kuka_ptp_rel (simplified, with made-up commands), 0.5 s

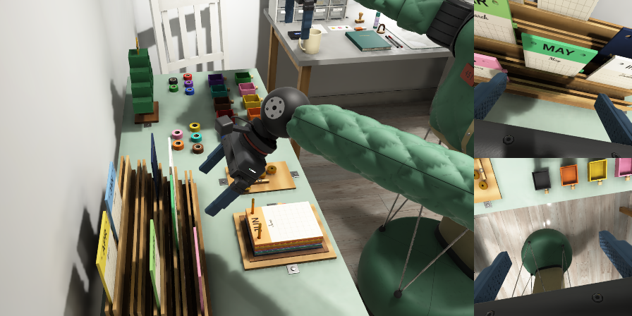R joints 107 52 -78 120 -68 106 -108, 608 -206 314, 0 0 -100, 0 -100 0, 110. L joints 101 46 -97 103 -119 65 -119, 920 196 167, 66 -5 -75, -8 -100 0, 110. Torso joints 524. Camera 1006 752 684, -19 -76 -62, -97 24 1

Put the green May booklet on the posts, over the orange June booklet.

L: PTP_REL {A1 -3.83, A2 0.69, A3 1.25, A4 1.22, A5 -23.68, A6 -7.19, A7 11.25}
